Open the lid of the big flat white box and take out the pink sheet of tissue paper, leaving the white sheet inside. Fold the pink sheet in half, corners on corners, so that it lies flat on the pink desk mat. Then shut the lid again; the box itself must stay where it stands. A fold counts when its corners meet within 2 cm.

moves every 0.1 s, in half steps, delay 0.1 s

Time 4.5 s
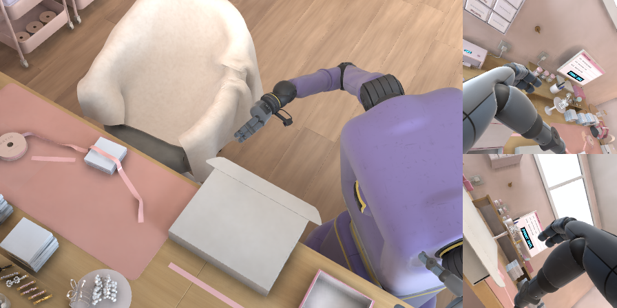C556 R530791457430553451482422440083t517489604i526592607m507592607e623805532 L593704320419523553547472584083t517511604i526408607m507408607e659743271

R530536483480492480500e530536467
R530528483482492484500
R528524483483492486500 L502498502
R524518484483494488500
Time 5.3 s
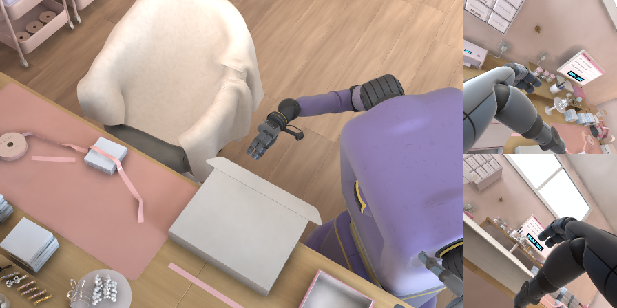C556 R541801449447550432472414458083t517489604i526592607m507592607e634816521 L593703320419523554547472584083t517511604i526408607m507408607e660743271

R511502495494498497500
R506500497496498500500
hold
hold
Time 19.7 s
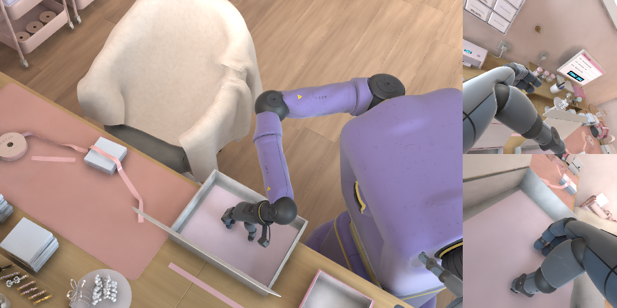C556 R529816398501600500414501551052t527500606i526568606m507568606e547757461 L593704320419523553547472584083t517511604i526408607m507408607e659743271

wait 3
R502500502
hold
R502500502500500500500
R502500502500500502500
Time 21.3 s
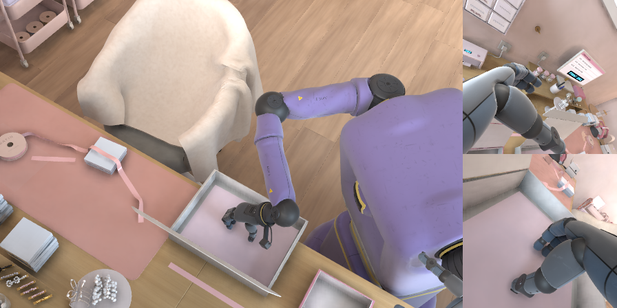C556 R529816398498600501414497551048t527500606i526564607m507564607e548757459 L593704320419523554547472584083t517511604i526408607m507408607e659743271

hold
hold
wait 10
R502500502500500498500
R502498504
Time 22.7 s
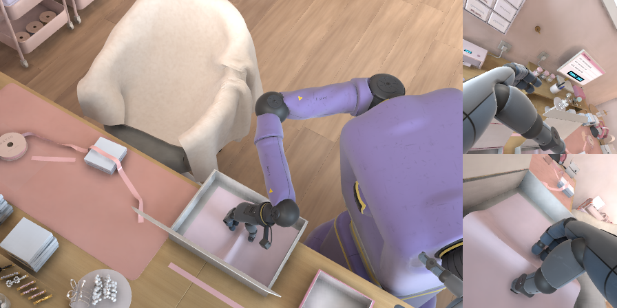C556 R529816398498600501414497551043t527500606i526558606m507558606e548757459 L593704320419523554547472584083t517511604i526408607m507408607e659743271

hold
R502498502498500500500
hold
hold
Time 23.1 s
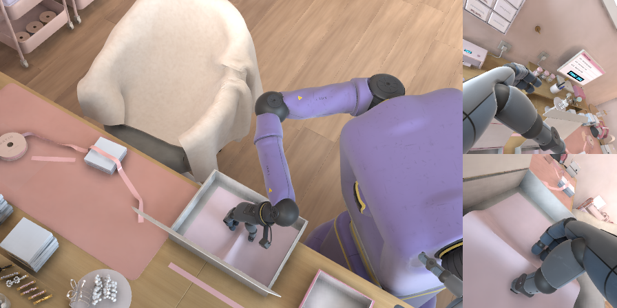C556 R529816398499600501414499551042t527500606i526558606m507558606e548757460 L593704320419523553547472584083t517511604i526408607m507408607e659743271

Rt500508500i500494500m500494500
Rt500509500i500492500m500492500
hold
hold
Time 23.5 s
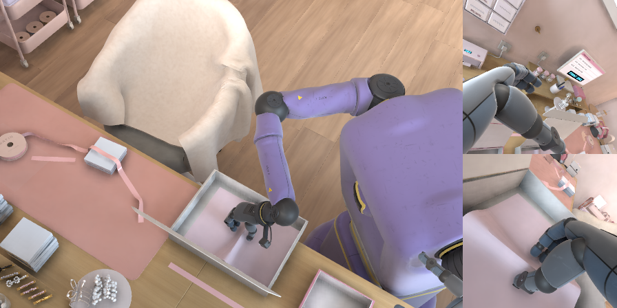C556 R529816398499600501414499551029t527507606i526551606m507551606e548757460 L593704320419523554547472584083t517511604i526408607m507408607e659743271

hold
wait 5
R502496502
R504494500
hold
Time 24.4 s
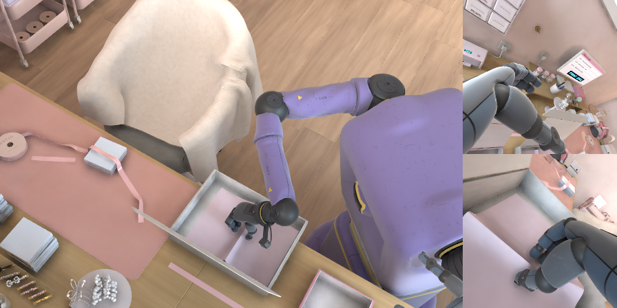C556 R529815398499600501414499551026t527509606i526550606m507550606e548757460 L593704320419523554547472584083t517511604i526408607m507408607e659743271

hold
hold
Rt498506501i500494498m500494498
Rt497505501
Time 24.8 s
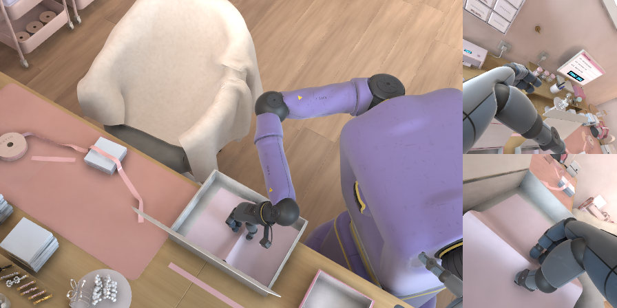C556 R529815398499600501414499551025t527509606i526550606m507550606e548757460 L593704320419523553547472584083t517511604i526408607m507408607e659743271

Rt497506501i500494498m500494498
Rt499506500i500495497m500495497
Rt500506500
Rt500506500m500497498
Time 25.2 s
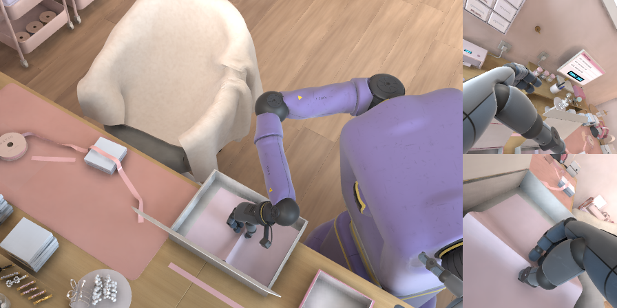C556 R529815398499600501414499551011t525516607i526542603m507542603e548757460 L593704320419523554547472584083t517511604i526408607m507408607e659743271

Rt500505500
Rt500506500i500499499m500499499
Rt500506500
Rt501506499
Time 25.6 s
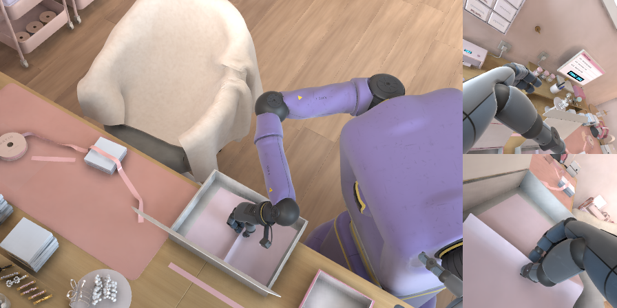C556 R529815398499600501414499551003t525522607i526541602m507541602e548757460 L593704320419523554547472584083t517511604i526408607m507408607e659743271

Rt501506500
Rt501506499
Rt501506499
Rt501507499
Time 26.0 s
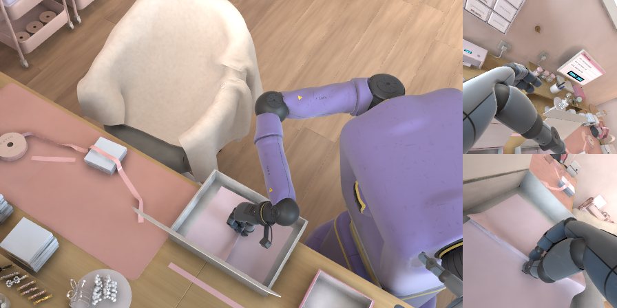C556 R529815398499600501414499551000t525527607i526542602m507542602e548757460 L593704320419523554547472584083t517511604i526408607m507408607e659743271

hold
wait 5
R502492502
R502486502e500488498
R502476502
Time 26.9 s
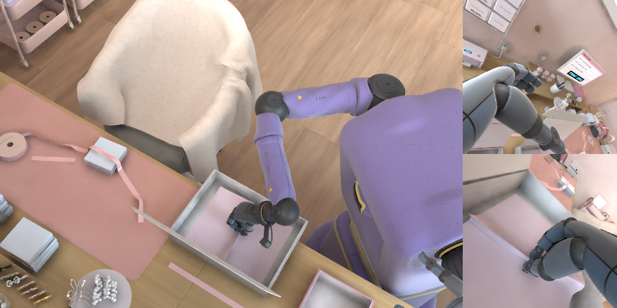C556 R529814398499600501414499551000t525527607i526542602m507542602e548756460 L593704320419523554547472584083t517511604i526408607m507408607e659743271

R502468502
R500462502
R500458502502500500500e502466498
R502452502504500502500e505448492
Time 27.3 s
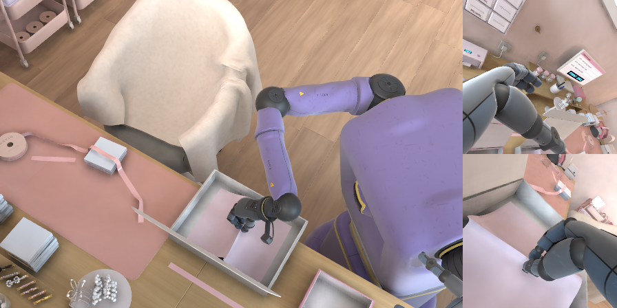C556 R529807398499600501414498551000t525527607i526542602m507542602e548751460 L593704320419523554547472584083t517511604i526408607m507408607e659743271

R502444502503500506500e507442491
R502440502503500506500e511440493
R502432500503500506500e513442493
R504428500505500509500e517438492
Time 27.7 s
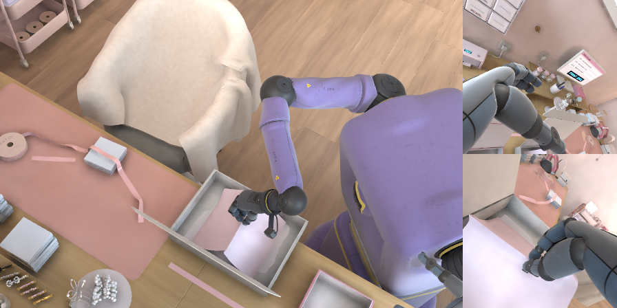C556 R529793398494600504414493551000t525527607i526542602m507542602e550737458 L593703320419523554547472584083t517511604i526408607m507408607e660743271

R502426502505500509500e521434492
R502424502505500509500e527428493
R502428502505500509500e527440491
R502444502505500507500e521458496
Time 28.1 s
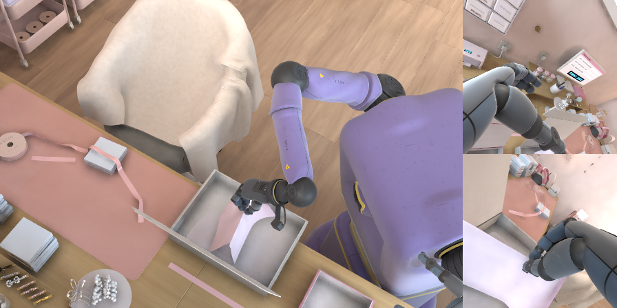C556 R529778398487599508415485551000t525527607i526542602m507542602e555722457 L593704320419523553547472584083t517511604i526408607m507408607e659743271

R502464502504500504500e515474494
R502482502e509486495
hold
hold
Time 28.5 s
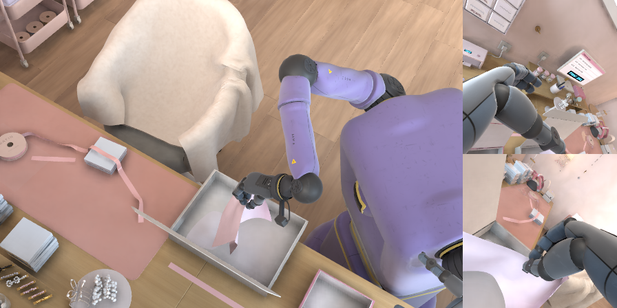C556 R529773398486599509415483550000t525527607i526542602m507542602e558718456 L593704320419523554547472584083t517511604i526408607m507408607e659743271

hold
hold
hold
hold
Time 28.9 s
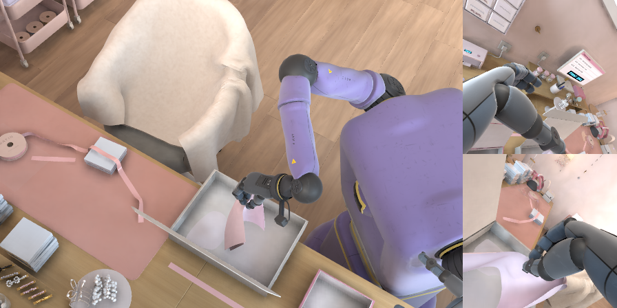C556 R529773398486599509415483550000t525527607i526542602m507542602e558718456 L593704320419523554547472584083t517511604i526408607m507408607e659743271

hold
hold
hold
hold
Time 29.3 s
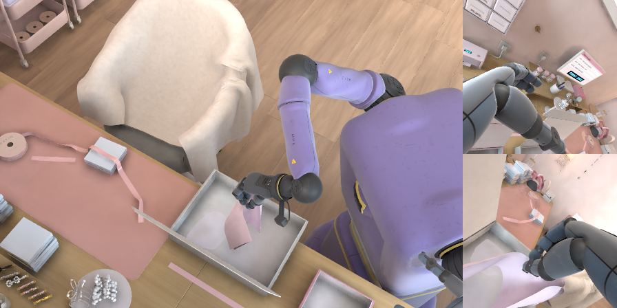C556 R529773398486599509415483550000t525527607i526542602m507542602e558718456 L593704320419523554547472584083t517511604i526408607m507408607e659743271

hold
hold
hold
hold
R495492508498496500500
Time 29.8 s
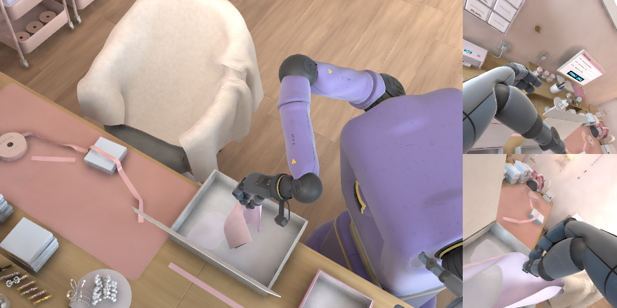C556 R529773398486599509415483550000t525527607i526542602m507542602e558718456 L593704320419523554547472584083t517511604i526408607m507408607e659743271

R488486517498490500500
R477476528500484500500
R468468537500478500500
R461466546500472502500
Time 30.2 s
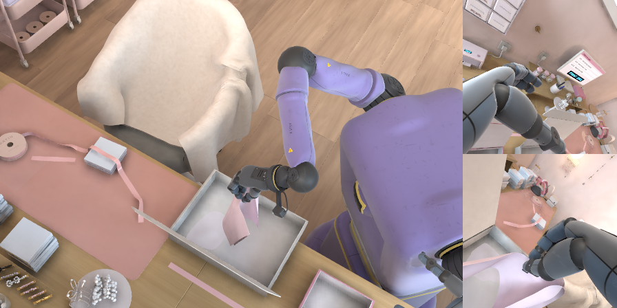C556 R524769403485599507410483540000t525527607i526542602m507542602e557716465 L593704320419523554547472584083t517511604i526408607m507408607e659743271

R459470550500468502500
R458478552500468500500
R460488552500468500500e504508581
R462494554500468502500
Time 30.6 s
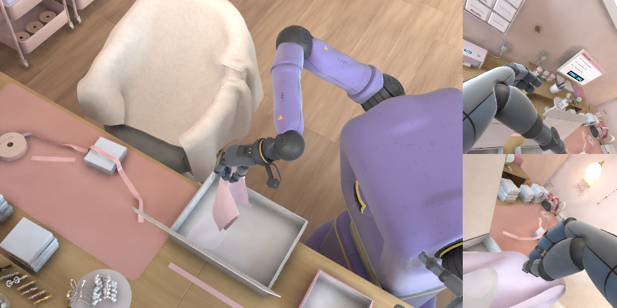C556 R515765414483599503403483517000t525527607i526542602m507542602e557717484 L593704320419523554547472584083t517511604i526408607m507408607e660743271

R464496555498468502500
R464498555498470502500
R462498554500470502500
R460498554500468500500
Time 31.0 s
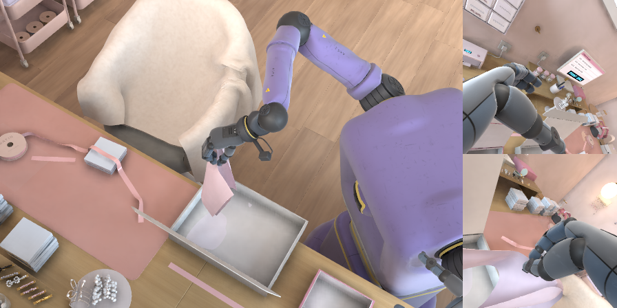C556 R506764426482598499402482493000t525527607i526542602m507542602e560723501 L593704320419523554547472584083t517511604i526408607m507408607e659743271

R462498552500468500500e516524556
R462498554500468502500
R464498553500468502500
R462502552500468500500
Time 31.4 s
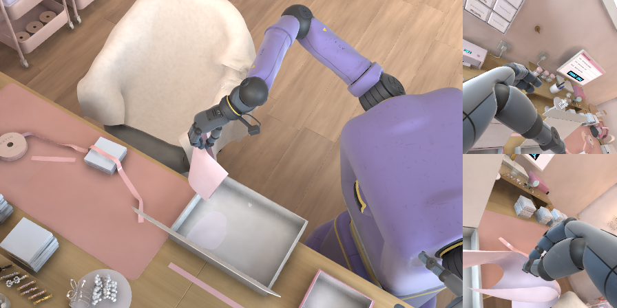C556 R498765437482598494407481470000t525527607i526542602m507542602e564728514 L593703320419523554547472584083t517511604i526408607m507408607e660743271

R462502552500468502500
R464502553498468502500
R467504551498468502500
R467506547500470502500
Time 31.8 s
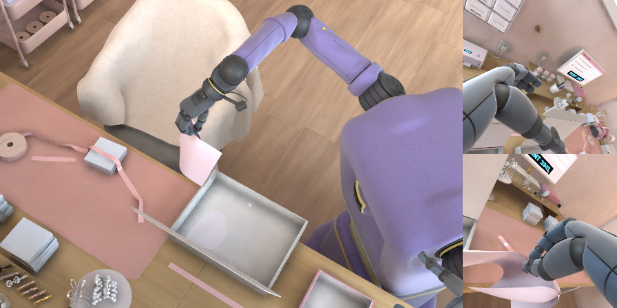C556 R490766448484598489417480448000t525527607i526542602m507542602e566735521 L593704320419523554547472584083t517511604i526408607m507408607e660743271

R472504541500474502500
R479502530500480502500
R488500519500486502500
R497498510
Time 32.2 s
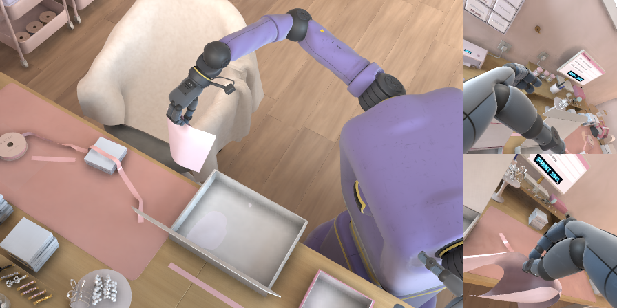C556 R485767455484598486426479436000t525527607i526542602m507542602e566739521 L593704320419523553547472584083t517511604i526408607m507408607e660743271

R502498504
hold
hold
hold
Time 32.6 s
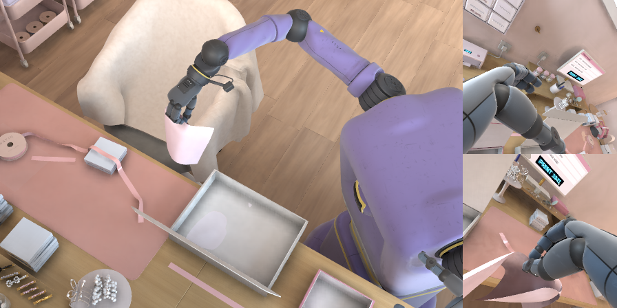C556 R484767455484598486426479436000t525527607i526542602m507542602e566739522 L593704320419523554547472584083t517511604i526408607m507408607e660743271

hold
hold
R502498498502500500500
hold
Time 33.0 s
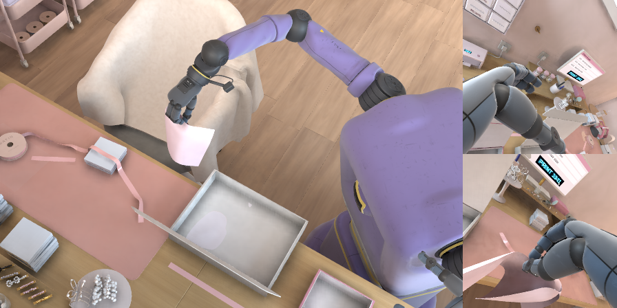C556 R484767455484598486426479436000t525527607i526542602m507542602e566739521 L593704320419523553547472584083t517511604i526408607m507408607e660743271

hold
hold
R502502502e494510497 L502502500e492506499
R500516500500500498500e484550498 L498514500e474520495
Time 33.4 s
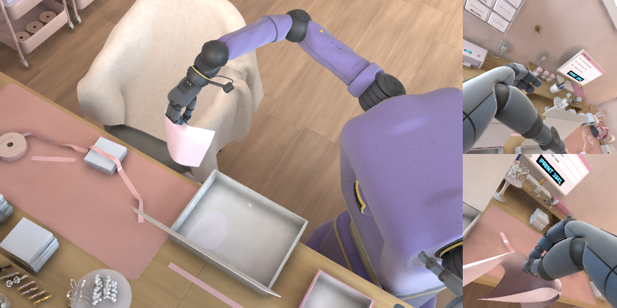C556 R484767455484598487426479435000t525527607i526542602m507542602e566740521 L593704320419523553547472584083t517511604i526408607m507408607e659743271

R498536500e476590497 L494532499500500498500e458540494
R498550502e476606499 L494546499e460550494
R500550502e478604500 L500552500e473556493
R502546502e480596498 L504550500e475554493
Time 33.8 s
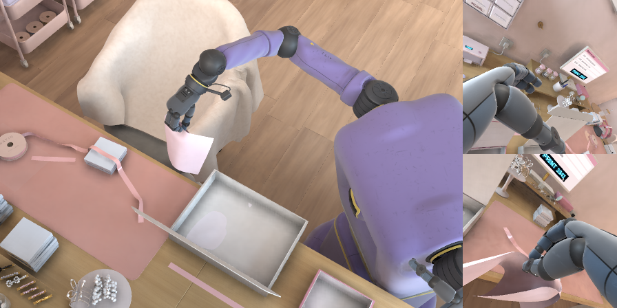C556 R484778455486598487426481435000t525527607i526542602m507542602e561761522 L592714320419524553547471584083t517511604i526408607m507408607e653753270

R504540502e480590496 L506544501e470548495
R506532503e481586494 L508536503e462542496
R506518501498500502500e479576490 L510522503e454530497
R506500501e483552486 L510506503500500502500e470514499
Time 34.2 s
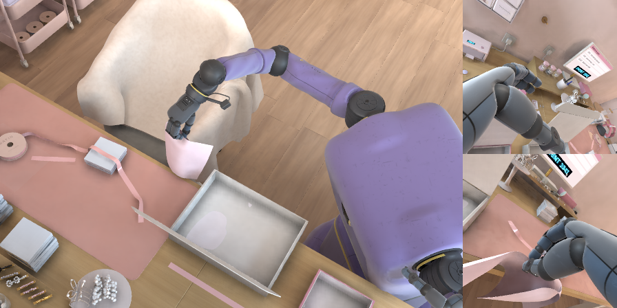C556 R484786455485598486426480435000t525527607i526542602m507542602e557779521 L593722320419523553547471584083t517511604i526408607m507408607e645762269

Re491524489
hold
hold
hold
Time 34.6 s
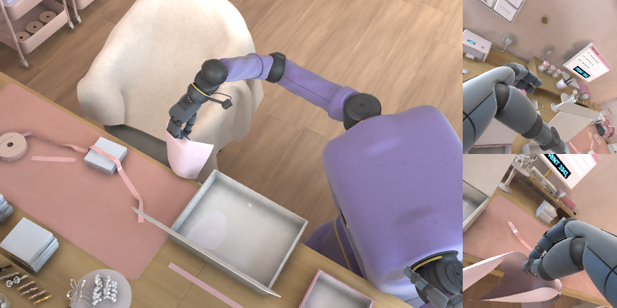C556 R485785455485598486427479435000t525527607i526542602m507542602e557782520 L593722320418523553547472584083t517511604i526408607m507408607e644762269

E500520
hold
hold
hold
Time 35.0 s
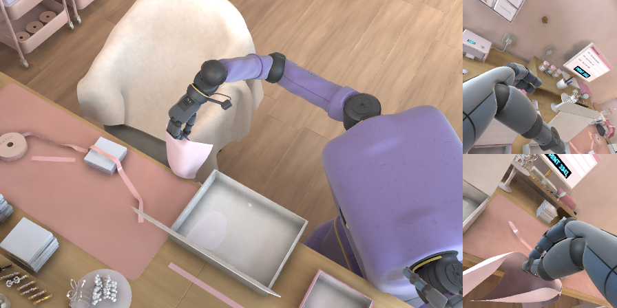C556 R485786455485598486427479435000t525527607i526542602m507542602e557782520 L593722320419523553547472584083t517511604i526408607m507408607e644762269

hold
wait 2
R496502496
R491506489
R484512478
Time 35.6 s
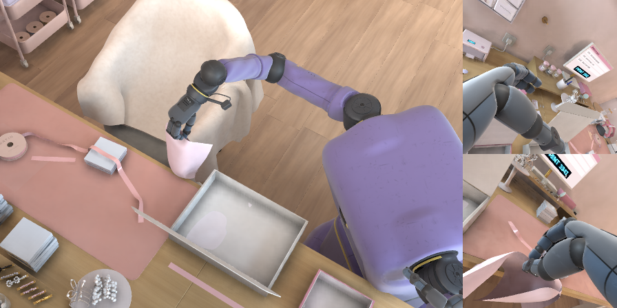C556 R484786454485598486427479435000t525527607i526542602m507542602e556783519 L593722320418523553547472584083t517511604i526408607m507408607e644762269

R479516468
R472516461500502502500
R468512456
R467508452500500502500 L504496502
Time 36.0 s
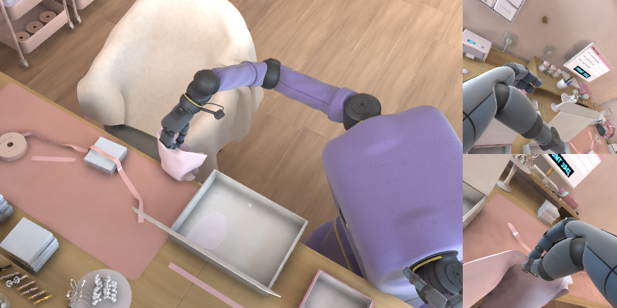C556 R478790447485598486426479436000t525527607i526542602m507542602e551784512 L593722320418523553547472584083t517511604i526408607m507408607e644762269

R467506452
R467506452500500502500
R467508452
R467510454498500502500
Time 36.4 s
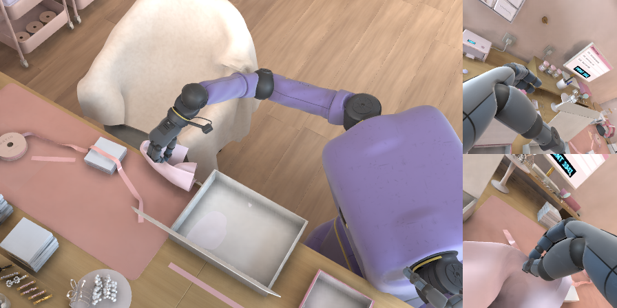C556 R470792436484598486427479436000t525527607i526542602m507542602e545784500 L593722320419523553547472584083t517511604i526408607m507408607e643762269

R469510454
R470512457
R470514457
R472518459
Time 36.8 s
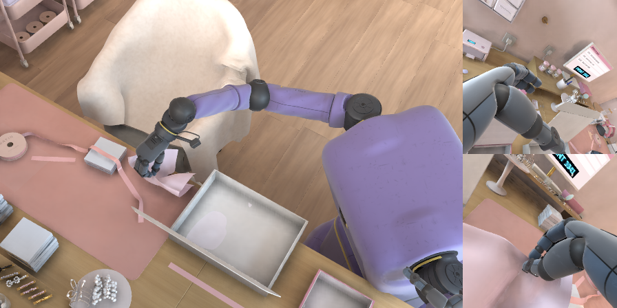C556 R462795426484598485427478436000t525527607i526542602m507542602e541784489 L593722320418523553547472584083t517511604i526408607m507408607e644762269

R474518461500500502500
R477520465498500504500
R479522468
R481526470498500504500
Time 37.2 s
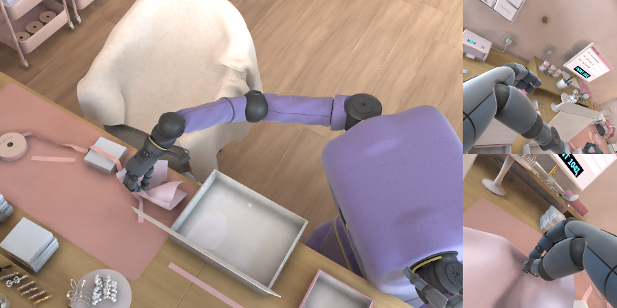C556 R456800418482597484427476436000t525527607i526542602m507542602e539784479 L593722320418523553547472584083t517511604i526408607m507408607e644762269

R483526470498500504500
R484526476
R486524478498500502500
R490522481
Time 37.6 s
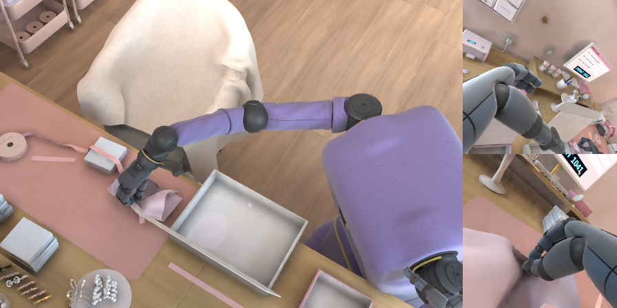C556 R451806412481597483428475436000t525527607i526542602m507542602e539784470 L593722320418523553547472584083t517511604i526408607m507408607e644762269

R492522485498500502500
R495514489
R499508494
R500502498500502502500
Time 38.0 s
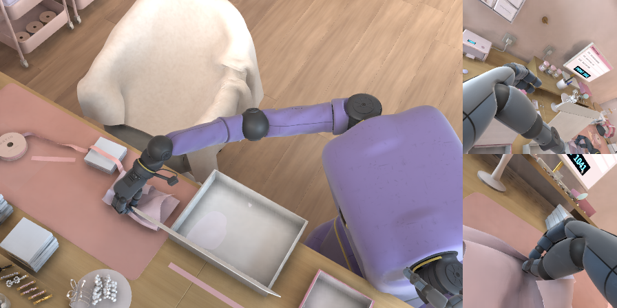C556 R449811408480596482428473436000t525527607i526542602m507542602e539785465 L593722320418523553547472584083t517511604i526408607m507408607e644762269

hold
hold
hold
hold
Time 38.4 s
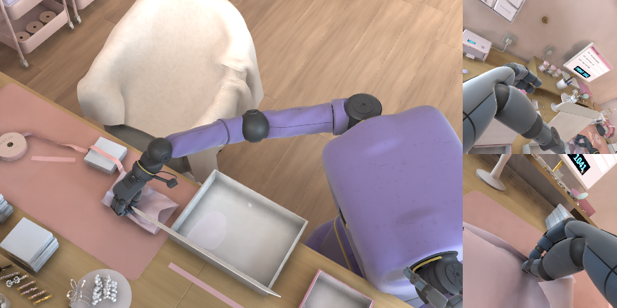C556 R449811408479596482428473437000t525527607i526542602m507542602e539785465 L593722320419523553547472584083t517511604i526408607m507408607e644762269

hold
R506496505
hold
hold
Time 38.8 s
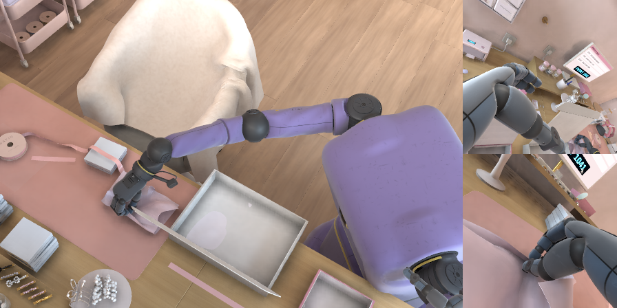C556 R449811408479596482427473437000t525527607i526542602m507542602e539785465 L593722320419523553547472584083t517511604i526408607m507408607e644762269

hold
hold
R506496503
hold
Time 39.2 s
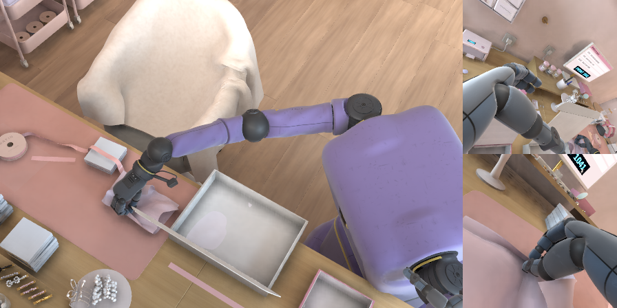C556 R449811408479596482428473437000t525527607i526542602m507542602e539785466 L593722320419523553547472584083t517511604i526408607m507408607e644762269

hold
hold
hold
hold
